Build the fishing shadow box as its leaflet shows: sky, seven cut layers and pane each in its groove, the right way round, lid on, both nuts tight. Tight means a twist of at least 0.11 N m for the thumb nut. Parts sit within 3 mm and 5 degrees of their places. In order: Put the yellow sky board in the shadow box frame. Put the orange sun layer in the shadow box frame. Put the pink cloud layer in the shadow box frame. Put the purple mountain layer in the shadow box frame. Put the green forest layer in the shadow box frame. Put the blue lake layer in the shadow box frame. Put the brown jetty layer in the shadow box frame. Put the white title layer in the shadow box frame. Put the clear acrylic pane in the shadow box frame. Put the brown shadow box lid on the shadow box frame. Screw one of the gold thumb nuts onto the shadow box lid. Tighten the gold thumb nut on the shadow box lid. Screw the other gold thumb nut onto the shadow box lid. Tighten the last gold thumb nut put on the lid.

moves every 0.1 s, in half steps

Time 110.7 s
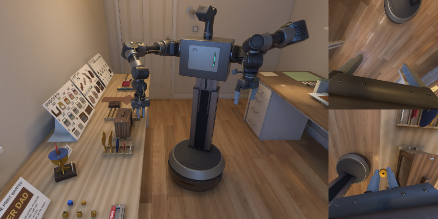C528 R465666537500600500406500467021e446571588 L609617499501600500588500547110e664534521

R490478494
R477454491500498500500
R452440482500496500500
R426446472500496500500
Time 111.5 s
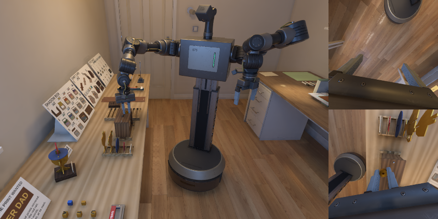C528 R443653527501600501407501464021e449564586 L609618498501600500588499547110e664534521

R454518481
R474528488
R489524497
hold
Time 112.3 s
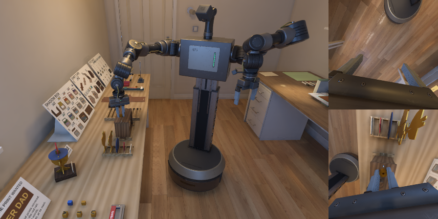C528 R436657525500600500407500462021e452568582 L609618498501600500588499547110e664534521

hold
R500514500
R500526500
R500532500
R500528500
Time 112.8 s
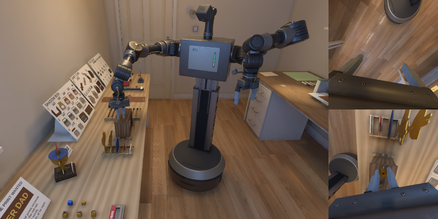C528 R436661525500600500407500462021e452571582 L609618498501600500588499547110e664534521

R500520500
R502514501
R502508499
R500506500
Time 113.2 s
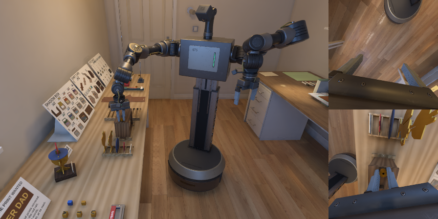C528 R436664525500600500407500463020e452573581 L609618498501600500588499547110e664534521

R500504500
hold
hold
R500502500500542500505
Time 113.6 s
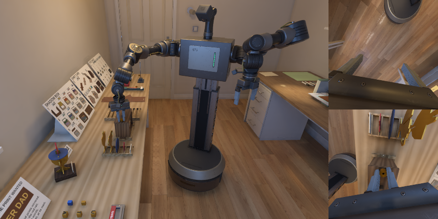C528 R436665525500600500407500464020e452574581 L609618498501600500588499547110e664534521

R500502500500586500500
R498502501500614500500
R498502501500616500500
R500502500500616500500e499514498
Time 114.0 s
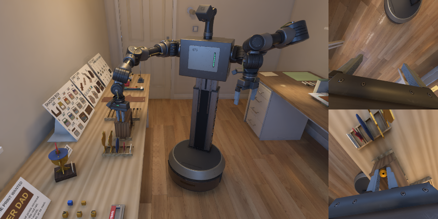C528 R436665525500600500407500537020e452577581 L609618498501600500588499547110e664534521

R501502502500616500500
R501502502500616500500e499502502
R501502502500616500500e498498501
R501502502500616500500e498496501
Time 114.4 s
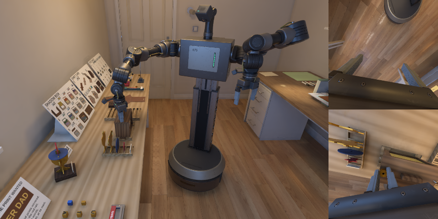C528 R436665525500600500452500588020e452578581 L609618498501600500588499547110e664534521

R501502502500616500500e501502502
R501502502500616500500e501502502
R501502502500616500500e501498502
R501500502500614500500e498496501
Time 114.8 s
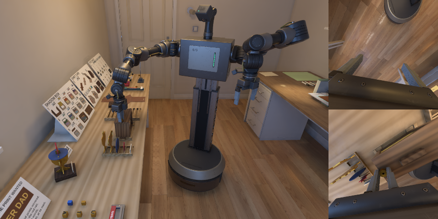C528 R436665525500600500537500593020e452578581 L609618498501600500588499547110e664534521

R501500502500616500500e498500501
R500500500500618500500e499500498
R500500500500618500500e499498498
R500500500500616500500
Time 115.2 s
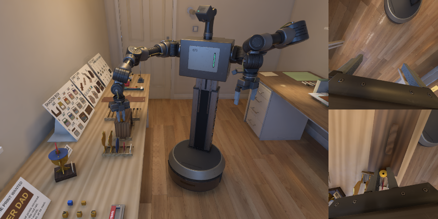C528 R436665525500600500592500538020e452578581 L609618498501600500588500547110e664534521

R500500500500614500500e500502500
R500500500498614501500e499498502
R500500500498616501500e499496502 Le499498498
R500500500500618500500e499498498
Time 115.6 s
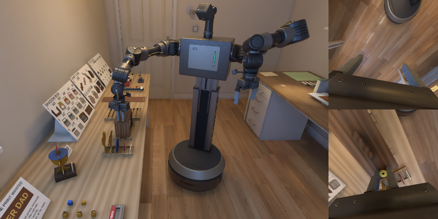C528 R436665525500600500592500462020e452578582 L609618498501600500588499547110e664533520

R502500499500616500500e500502500
R502500499500616500500
R502500499500608500500
R500500500500570500500
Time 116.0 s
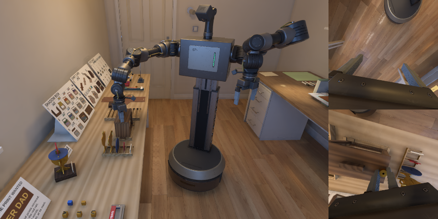C528 R436665525500600500542500409020e452579582 L609617498501600500588499547110e664534521

R500500500500530500500
hold
hold
R500500500500500500500
R500500500500496500515
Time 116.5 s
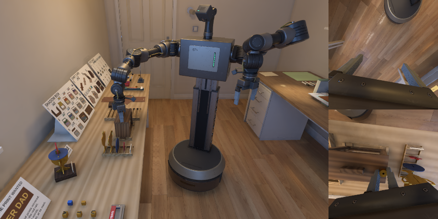C528 R436665525500600500536500407020e452580581 L609618498501600500588499547110e664534521

R500500500500490500508
R500500500500462500500
R500500500500422500500e498484499
R500500500500392500500
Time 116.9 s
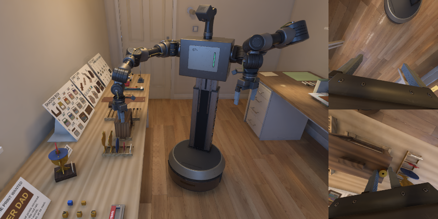C528 R436665525500600500566500425028e452579581 L609618498501600500588499547110e664534521

R500498500500380500500
R500500500500378500500
R500500500500376500500e504472499
R501500502500378500500
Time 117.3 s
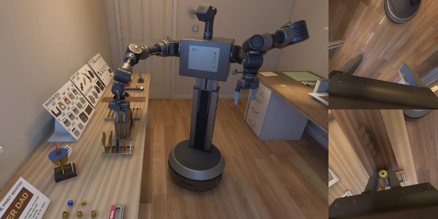C528 R436665525500600500600500498028e452575581 L609618498501600500588499547110e664534521

R500498500500378500500e500490500
R500498500500378500500
R498500501500378500500e500506500
R500500500500378500500
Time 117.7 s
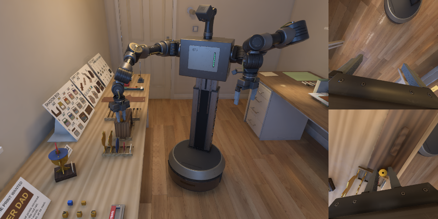C528 R436665525500600500568500573028e452573581 L609617498501600500588499547110e664534521

R501502502500376500500e498504501
R502498499500378500500e502504499
R498500501500378500500
R500500500500376500500e502502499
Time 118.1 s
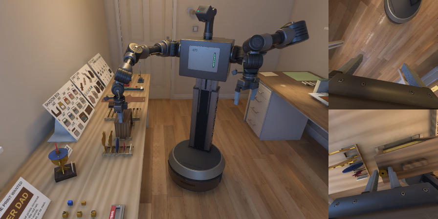C528 R436665525500600500502500600028e452573581 L609618498501600500588499547110e664534521

R500496500500378500500e500502500
R501500502500380500500
R498502501500378500500e498500499
R500500500500376500500e502504499
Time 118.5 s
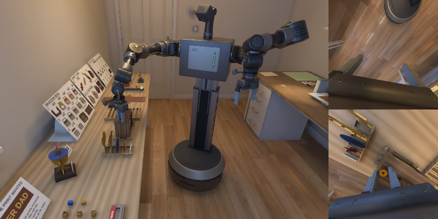C528 R436665525500600500421500561028e453573581 L609617498501600500588499547110e664534521

R500500500500376500500
R500500500500376500500e498498501
R500498500500378500500e500502500
R501500502500378500500
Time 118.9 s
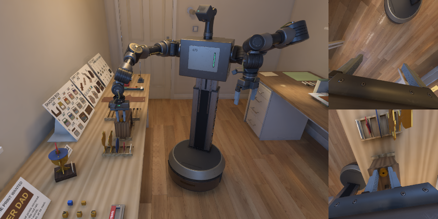C528 R436665525500600500402500482028e453573581 L609618498501600500588500547110e664534521

R500500500500376500500e498500501
R499498498500378500500e496502499
R500500500500378500500
R500500500500402500500
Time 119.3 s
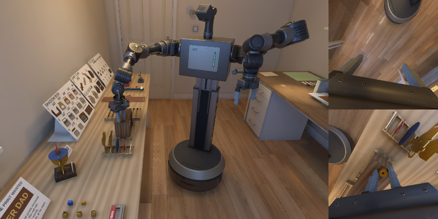C528 R436665525500600500447500415028e452573581 L609618498501600500588499547110e664533521

R500500500500446500500
hold
R500500500500498500500
hold
hold
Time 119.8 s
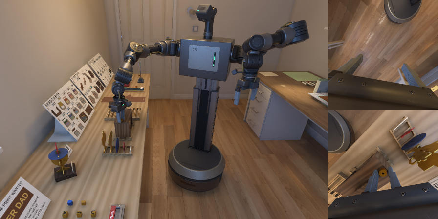C528 R436665525499600500459500409028e453571581 L609618498501600500588499547110e664533521

R501500502500508500488
R501500502500522500500
R500500500499558498500
R500500500499594498500
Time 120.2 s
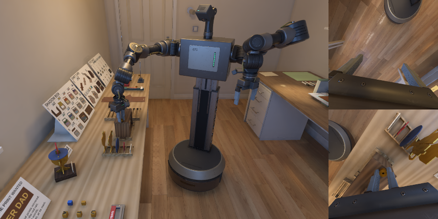C528 R436665525500600500437500422020e452572581 L609618498501600500588499547110e664533521

R500500500500618500500
R500500500500622500494
R500500500500622500500
R500500500500622500500
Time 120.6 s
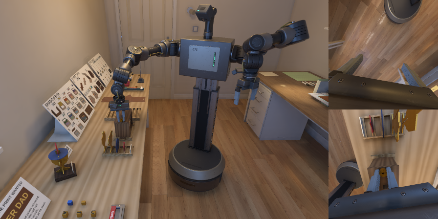C528 R436665525500600500400500493020e452577581 L609618498501600500588499547110e664533521

R500500500500622500500e499508498
R500498500500624500500e499498498
R500498500500622500500
R500498500500624500500e498496499
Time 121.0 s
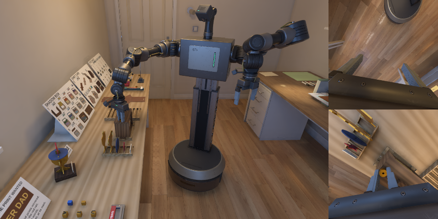C528 R436665525500600500428500569020e452578581 L609618498501600500588499547110e664534521

R500498500500624500500e499496498
R500498500500622500500e500496500
R500498500500624500500e500496500
R500498500500622500500
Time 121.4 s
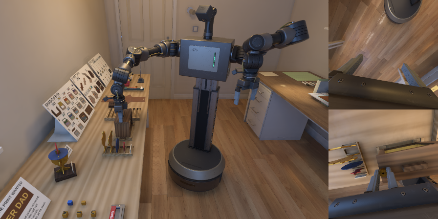C528 R436665525500600500503500600020e452578581 L609617498501600500588499547110e664534521

R500498500500622500500e500498500
R500498500500622500500e500498500
R500498500500622500500e498496499
R500498500500624500500
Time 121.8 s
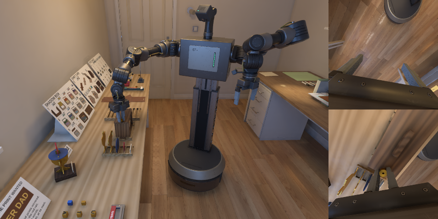C528 R436665525500600500576500565020e452578581 L609618498501600500588499547110e664534521

R500498500500622500500e500500500
R500498500500624500500e500498500
R500498500500624500500e500496500
R500498500500622500500e500500500
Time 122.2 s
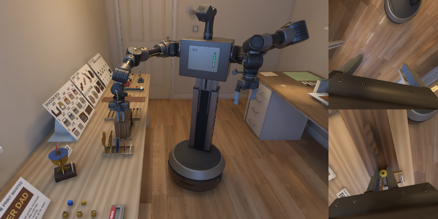C528 R436665525500600500599500487020e452578581 L609618498501600500588499547110e664534521

R500498500500624500500e500500500
R500498500500624500500
R502498499500624500500e502512499
R502498499500614500500
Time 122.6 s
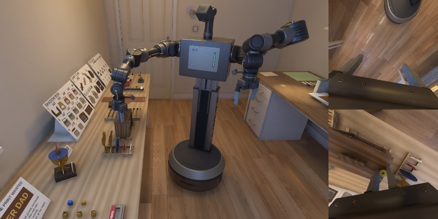C528 R436665525500600500557500418020e452580581 L609617498501600500588499547110e664534521

R500498500500576500500
R500498500500534500500
hold
hold
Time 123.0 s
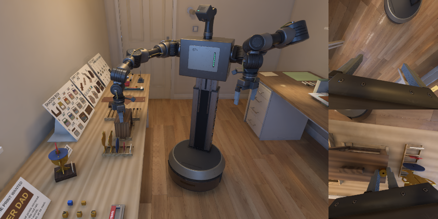C528 R436665525500600500535500406020e452581581 L609618498501600500588499547110e664534521

R500498500500492500515
R500498500500478500508
R502498499500442500500
R502500501500406500500e497472503
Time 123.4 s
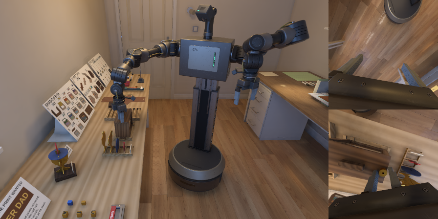C528 R436665525500600500558500419028e452580581 L609618498501600500588499547110e664534521

R501500502500382500500
R499498502500378500500
R500500500500376500500
R500500500500376500500
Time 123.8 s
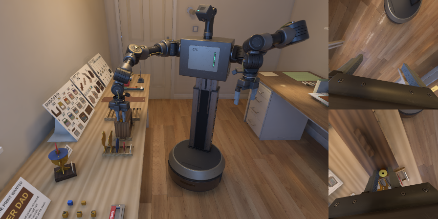C528 R436665525500600500599500488028e452575581 L609618498501600500588499547110e664534521

R500500500500378500500
R500500500500380500500e502494499
R500498500500378500500e502502499
R500500500500378500500
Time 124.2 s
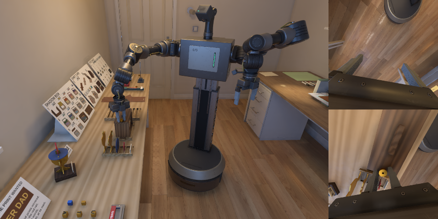C528 R436665525500600500576500565028e453573581 L609618498501600500588499547110e664534521

R500500500500378500500e498500501
R500500500500376500500e496504499
R501500502500378500500
R500498500500378500500e502502499
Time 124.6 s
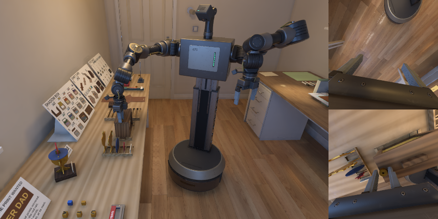C528 R436665525500600500502500600028e452573581 L609617498501600500588499547110e664533521

R500500500500378500500
R500500500500378500500e498502501
R500498500500378500500e498498501
R501500502500378500500e496504501
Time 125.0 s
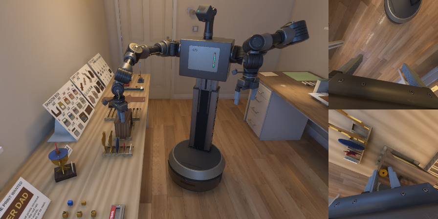C528 R436665525500600500427500569028e453573581 L609618498501600500588499547110e664534521

R498500501500378500500e500504500
R500500500500378500500e498500501
R500502500500378500500e500500500
R500496500500376500500e496496501
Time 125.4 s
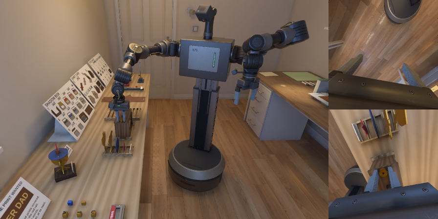C528 R436665525500600500400500492028e452573581 L609618498501600500588499547110e664534521

R500498500500376500500
R500500500500378500500e500500500
R502500499500378500500e498502501
R500500500500384500500
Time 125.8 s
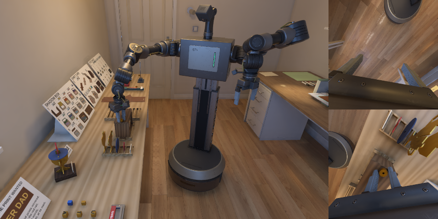C528 R436665525500600500439500421028e452573581 L609617498501600500588499547110e664534521

R500498500500424500500
R501500502500468500500
hold
hold
hold
